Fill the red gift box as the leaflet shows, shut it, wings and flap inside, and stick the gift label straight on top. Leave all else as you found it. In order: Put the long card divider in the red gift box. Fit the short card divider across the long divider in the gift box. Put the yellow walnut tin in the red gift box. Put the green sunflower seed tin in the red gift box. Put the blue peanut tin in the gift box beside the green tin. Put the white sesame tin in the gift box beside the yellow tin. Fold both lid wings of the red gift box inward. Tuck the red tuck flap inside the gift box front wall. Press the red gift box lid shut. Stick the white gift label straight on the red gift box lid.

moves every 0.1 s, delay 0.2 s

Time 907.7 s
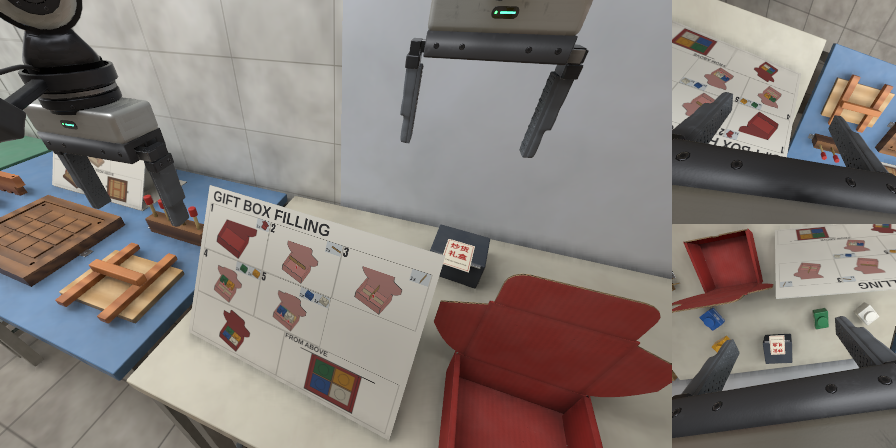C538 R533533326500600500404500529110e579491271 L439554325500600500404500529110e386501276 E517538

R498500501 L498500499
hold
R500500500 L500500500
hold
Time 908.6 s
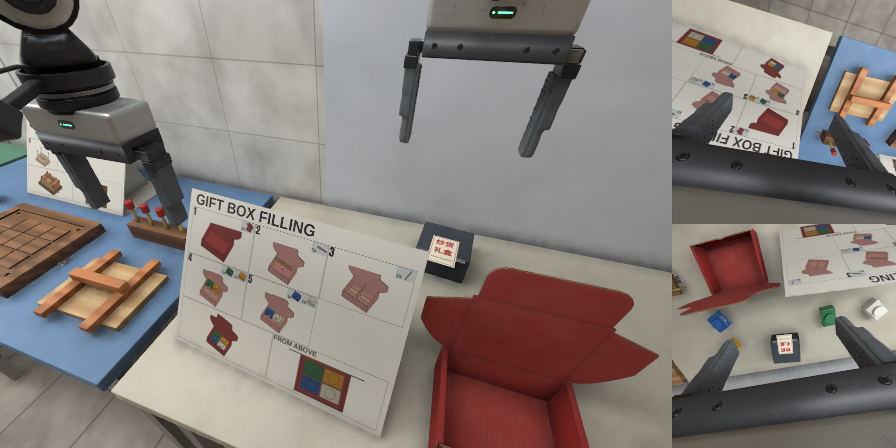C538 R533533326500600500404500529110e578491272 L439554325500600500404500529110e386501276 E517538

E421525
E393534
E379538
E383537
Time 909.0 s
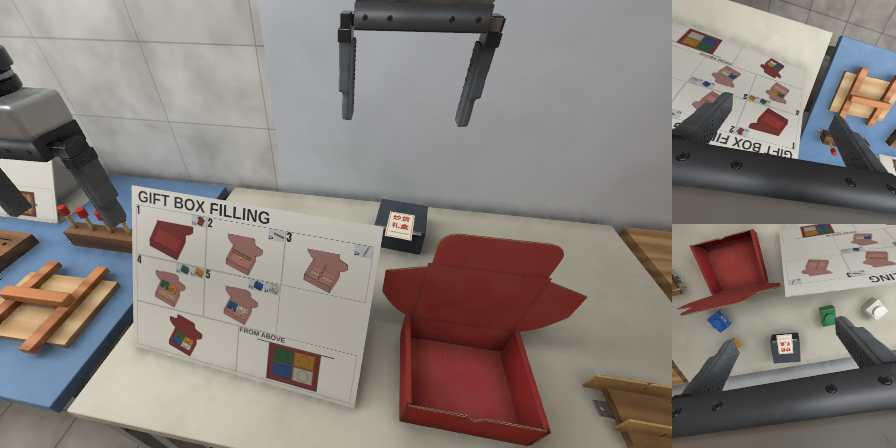C542 R512531332500600500400500509110e568490288 L420553310500600500400500509110e379500251 E505542

E405530
E440519
hold
hold
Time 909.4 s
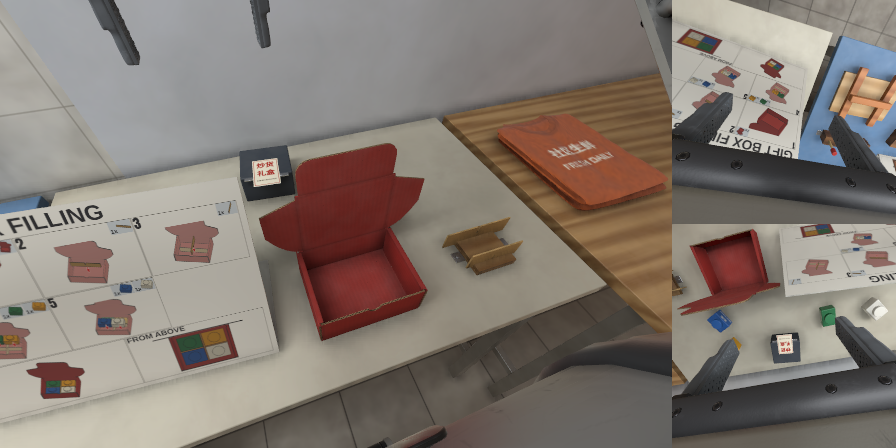C551 R463528327500600500408500462110e533487314 L391550266500600500408500462110e382497195 E478551

hold
hold
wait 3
Le503495500
Le506488500
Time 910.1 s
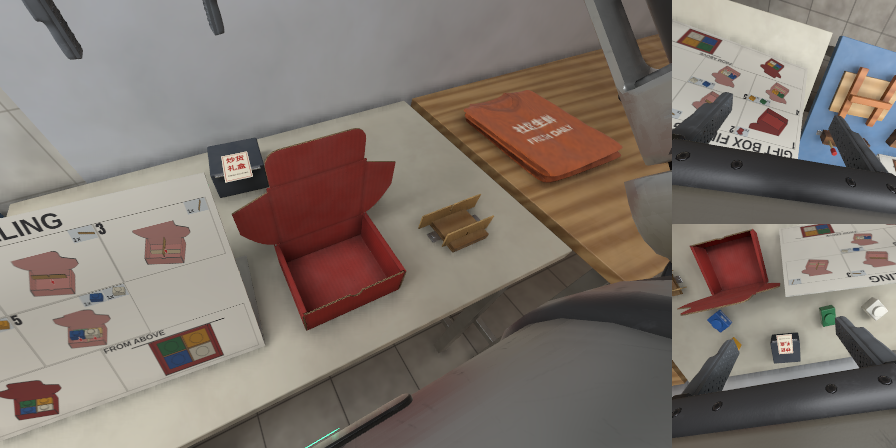C552 R457528325500600500410500456110e528487317 L389549259500600500410500456110e385496187 E474552

R500500500500500500460 L500500500500500500460e508485500
R506505501500502500460 L492499505504500502460e505493497
R516511502500504499460 L479499512510501505460e499507492
R529519504500508499460 L463498521518502510488
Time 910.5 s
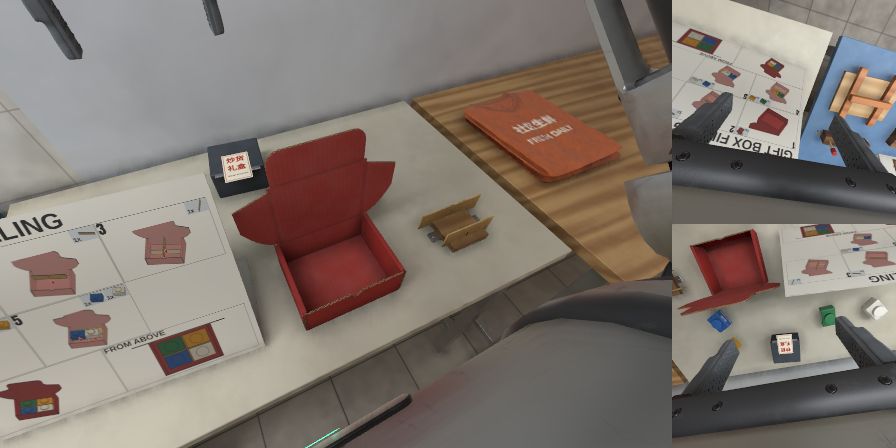C552 R457528325500600500410500456099e527487317 L389550259500600500410500456103e387492187 E474552

R541527505500512499500 L449496529525502515500
R549532506499513499500 L441491534529504519500
R551533506499513498500 L440486534529506522500
R550533506499514498500e546511504 L443482534527508524500e492546492
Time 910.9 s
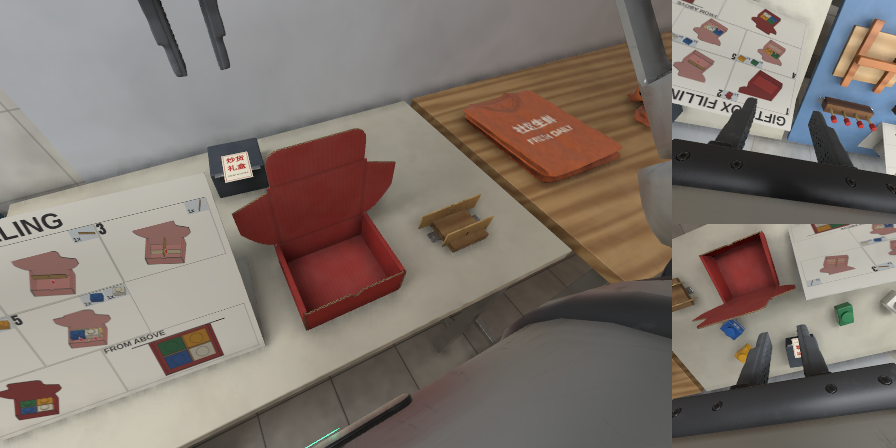C552 R469536327501600500406501467030e540488321 L374549268486596525409498458060e385500182 E474552

R549532506499514498500e545511500 L449479534525510527500e497529495
R549532507500515498500 L459475534523511530500
R549534509500516498500 L470472534521513531500
R548534510500517499500 L482472534518515532500
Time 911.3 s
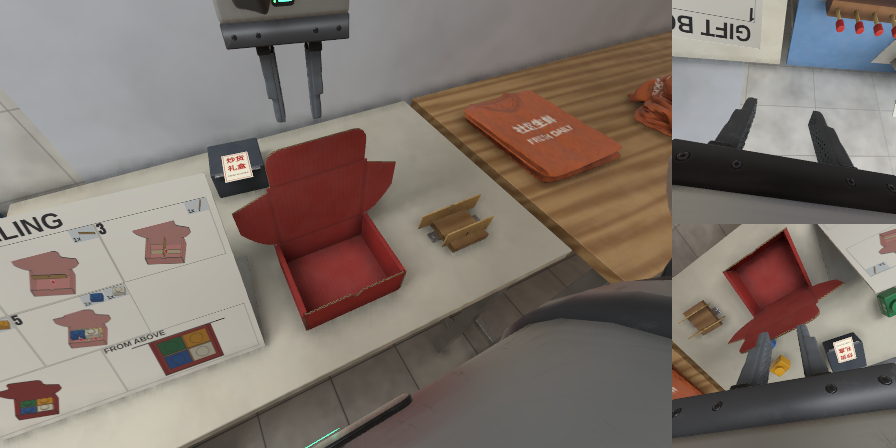C552 R491551330503600499401503487030e561494324 L350541282463568563408482465060e382518178 E474552

R546534512500519499500 L493471535516515533500
R545534514500521499500e537520489 L505471535515516533500
R545535516500523500500e535520486 L516473535513517533500
R544535517501524500500e534524485 L526475534511517534500
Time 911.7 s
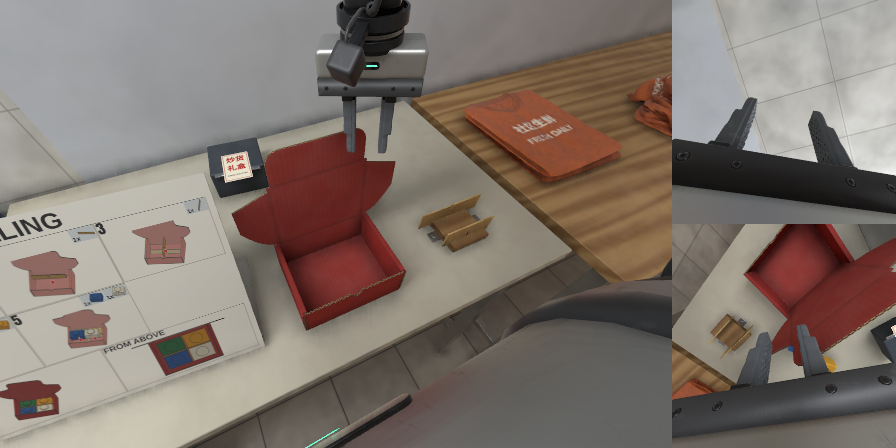C552 R512566334504600498401504514030e580503321 L341529297456528586418448475060e380527181 E474552

R543536518501526500500e531530485 L534477533510517533500
R535530517501523500500e523524487 L533483526508515527500
R523520512501515500500 L525490516505510519500
R515513508501511500500 L518495509503507513500
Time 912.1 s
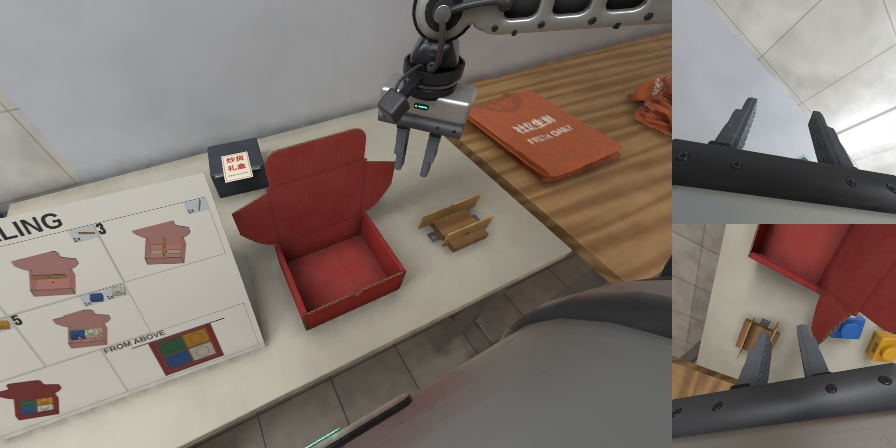C552 R532582342503600497413504549030e595515315 L351519312475494597448417481060e378540190 E474552

R514511507501510500500 L517496508502507511500
R514512508501510500500 L517495508502506511500
R514513508501510500500e506509495 L517496508503506511500
R521519511501515500500e510512491 L528498512503510516500
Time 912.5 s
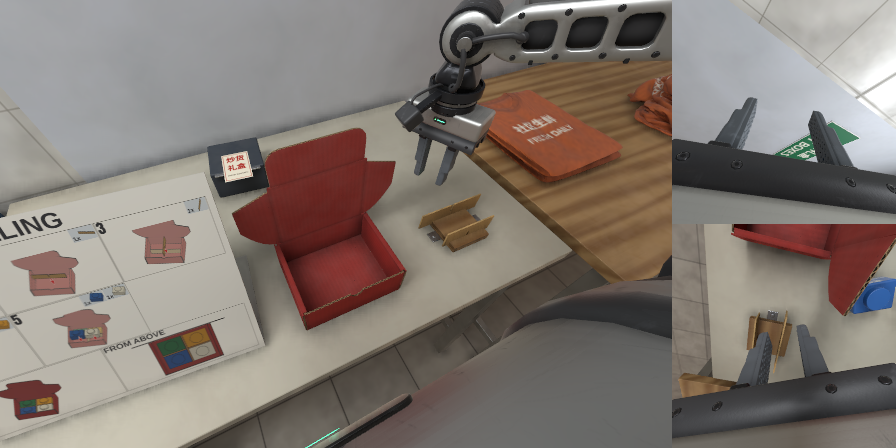C552 R540589346502600497425503566030e600519312 L361515318491484598466408482060e376536194 E474552

R531527517502521501500 L543497515504514524500
R533529518502522501500 L554499516505517530500
R527523514501519501500 L557505515505519532500
R516514509501512500500 L556510511505520532500
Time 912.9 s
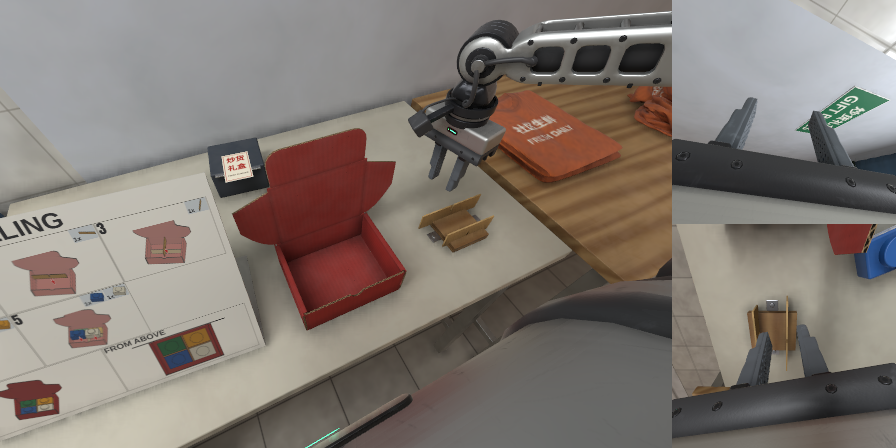C552 R550598351501600499442501582030e604524308 L374513323511479597489403480060e375530198 E474552

R506506504 L555514506504520532500
R501501501 L552518502503520533500
R500499500500500500500 L547523500503521533500
L541528497502521533500
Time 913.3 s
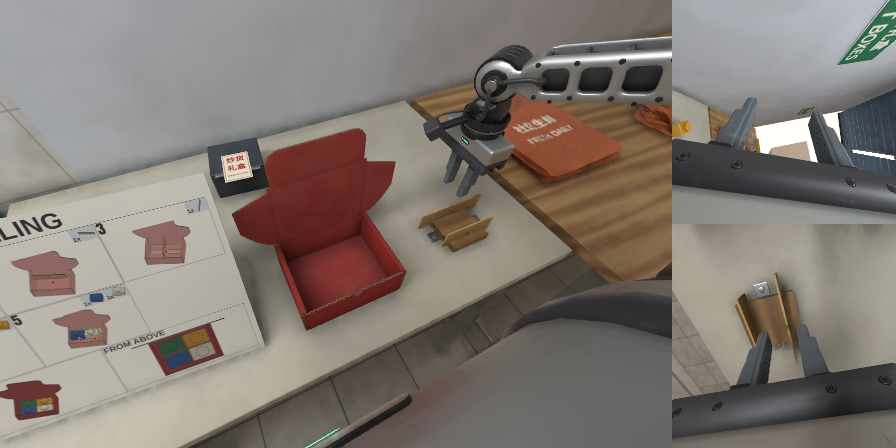C552 R558605356500600500459500591030e605526307 L399517328547487587529409470060e374527208 E474552

L535531493501520533500e503483520
L528533490500520533500
R500500500 L519534488498520533500
L510535486497520533500
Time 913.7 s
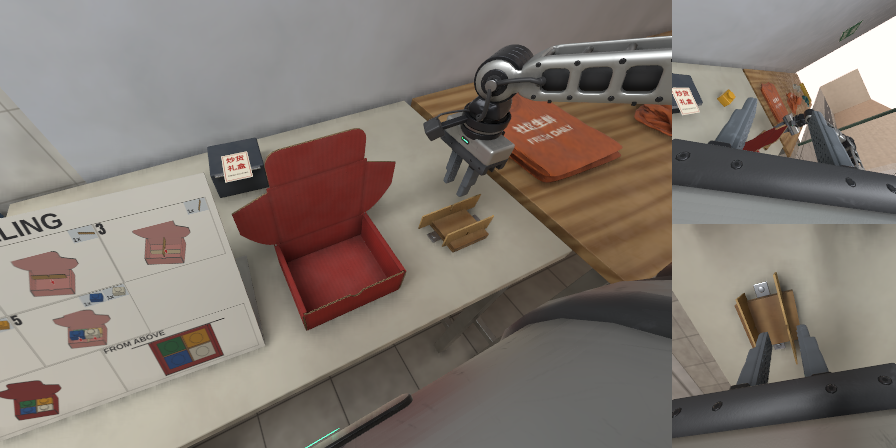C552 R558605356500600500459500591030e605526307 L417528327572515568558433454060e375521217 E474552

L501534484496519533500
L491532483494519533500
L483528481493518533500e509477514
L474524480492517533500
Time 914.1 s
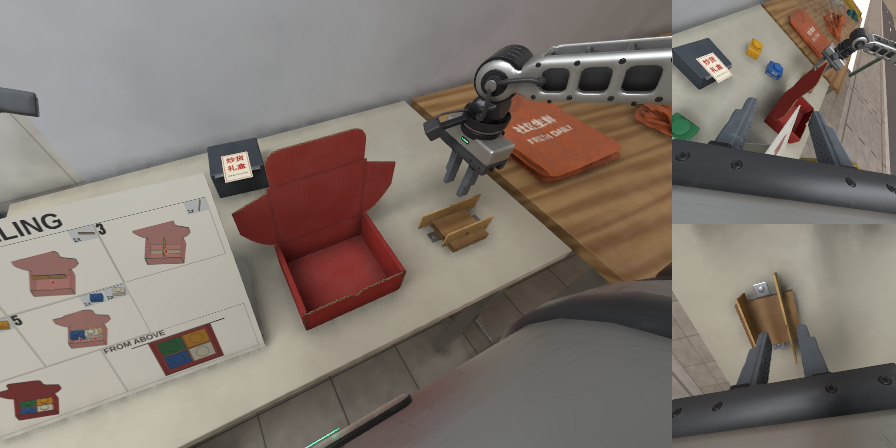C552 R558605356500600500459500591030e605526307 L422544321571555544568463436060e377514225 E474552

L465518479490516534500
L457510477488514534500
L452501476487512534500
L448491474485510534500e513474505
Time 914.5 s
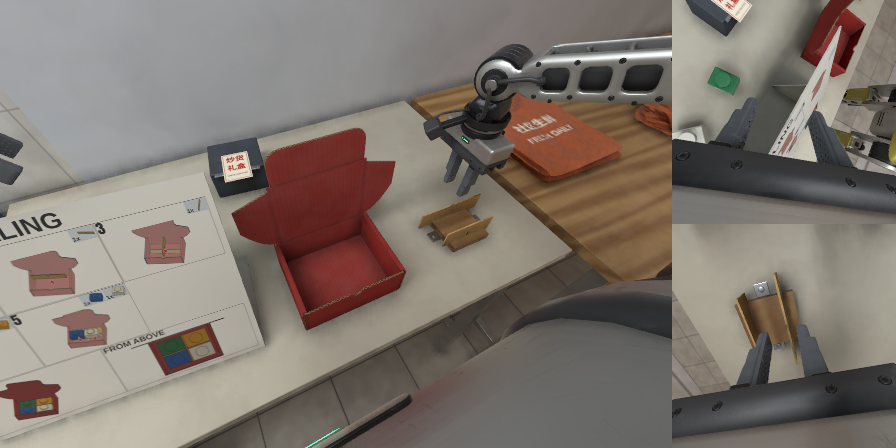C552 R558604356500600500459500591030e605526307 L411554312542589519561488422060e381505230 E474552

L444482472484508534500e514473504
L448478475485506530500e512479502
L459481481488504524500e509486501
L475488488493502515500e505491501
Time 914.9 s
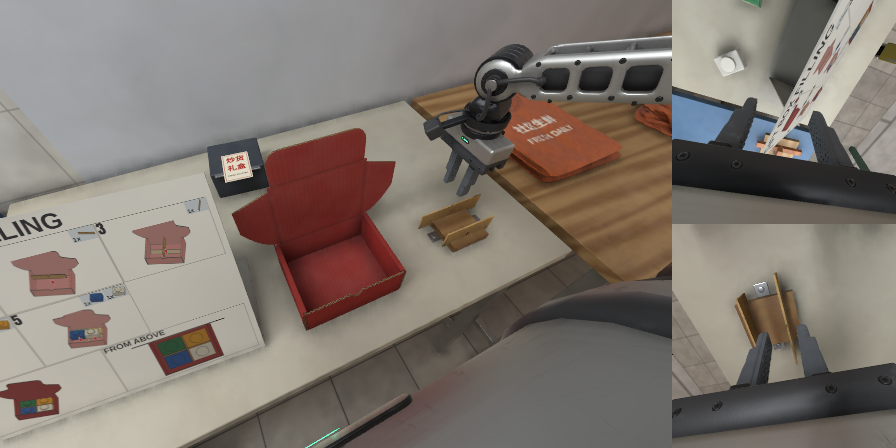C552 R558605356500600500459500591030e605526307 L388551300494600495551498414060e386494231 E474552

L490495495497501506500
hold
hold
hold
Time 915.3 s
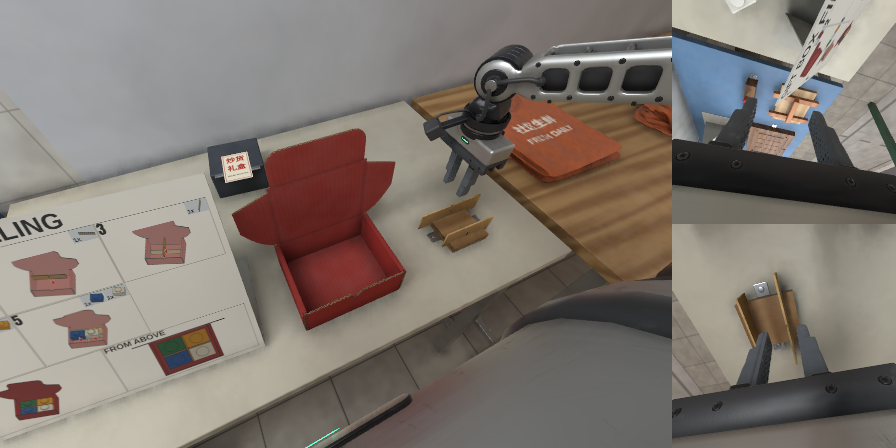C552 R558605356500600500459500591030e605526307 L376545295470594484548500412060e388490232 E474552

hold
R500506500
R499513500
R499521500
R499526500500499500500
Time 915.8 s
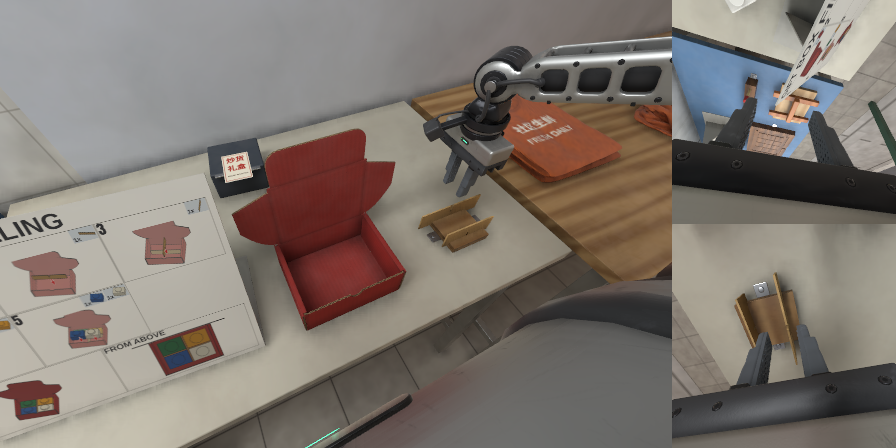C552 R558606356500600500459500591030e605526307 L376545295470594484548500412060e388490232 E474552

R499527499
R500524499
R500521500
R500518500
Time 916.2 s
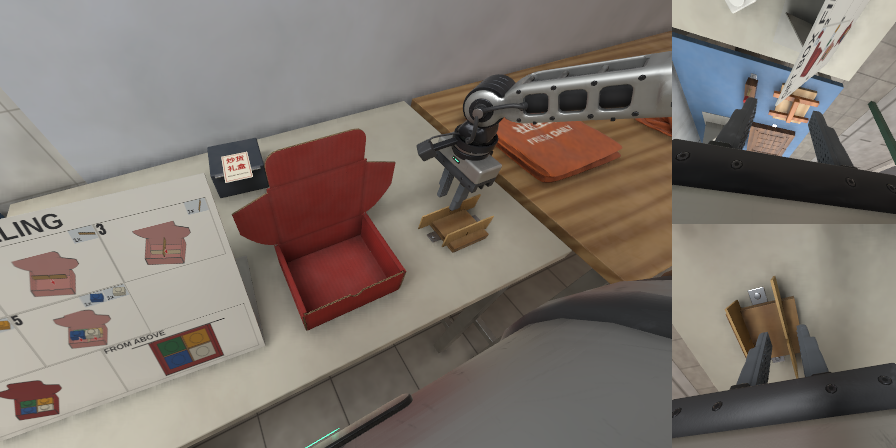C552 R557616355500600500458501591030e602528310 L376545295470594484548500412060e388490232 E474552

R500514500
R500509500e499507500
R500504500
hold
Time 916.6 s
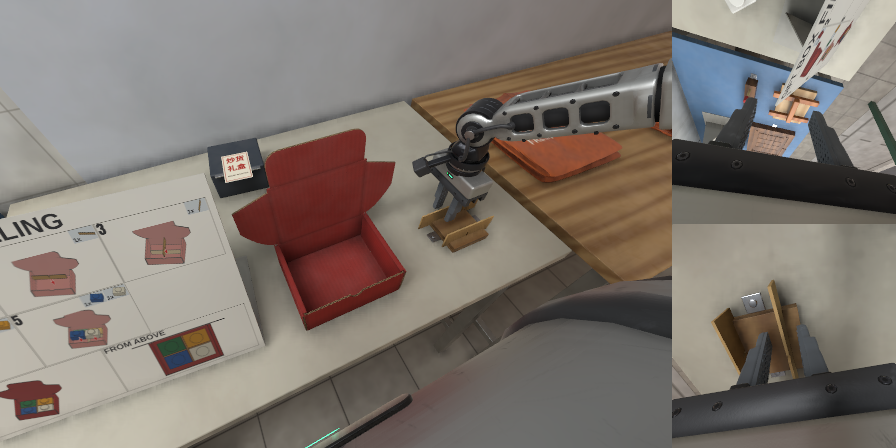C552 R557624355500600500458500591030e599530313 L376545295470594484548500412060e388490232 E474552

hold
R500500500500500500470
hold
hold
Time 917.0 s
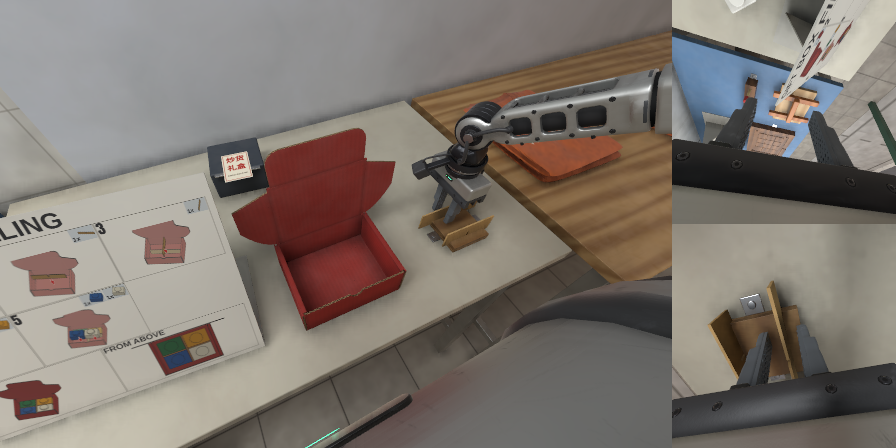C552 R557625355500600500458500591030e600531313 L376545295470594484548500412060e388490232 E474552

hold
hold
hold
R500492500
R500482500
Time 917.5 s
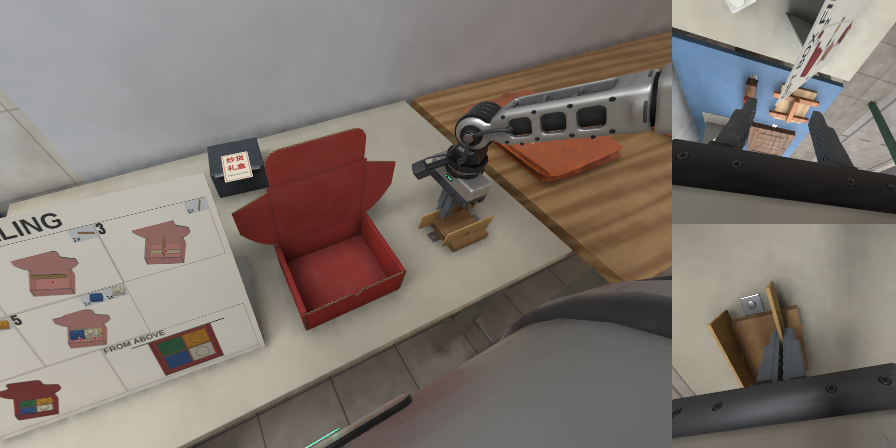C552 R557625355500600500458500591002e600531313 L376545295470594484548500412060e388490232 E474552

R499471500
R498464499
R492465493
R484470487500500500500
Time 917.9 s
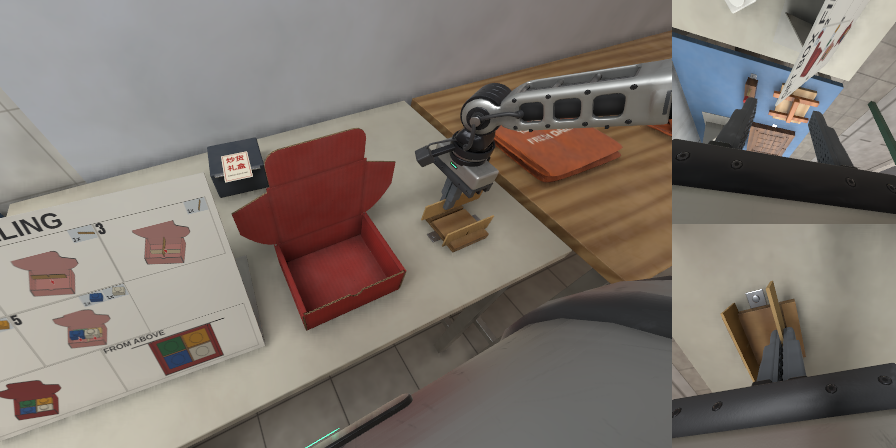C552 R557616355500600500458500591002e602529310 L376545295470594484548500412060e388490232 E474552

R474478480
R466486473500500500500
R459490469501499500500e489495511
R455493466e484494517
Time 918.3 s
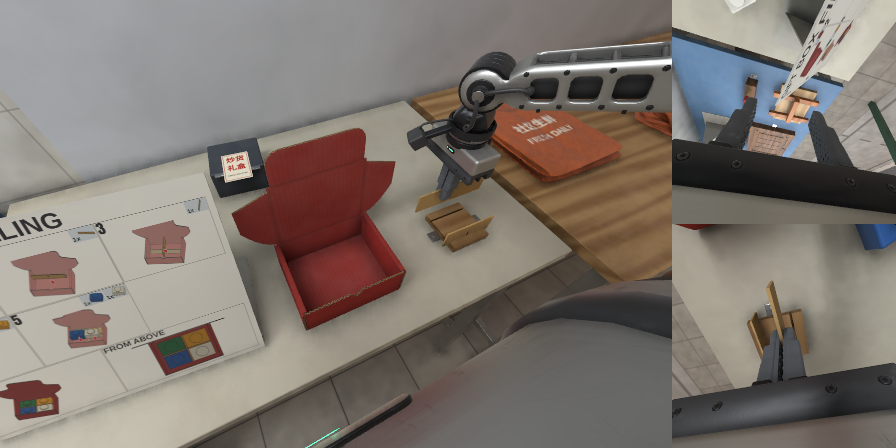C552 R548604348500600500458500591002e604527308 L376545295470594484548500412060e388490232 E474552

R453495466e477493522
R453497467500500500500e468495526
R451500471e463495528
R449503474e453497529
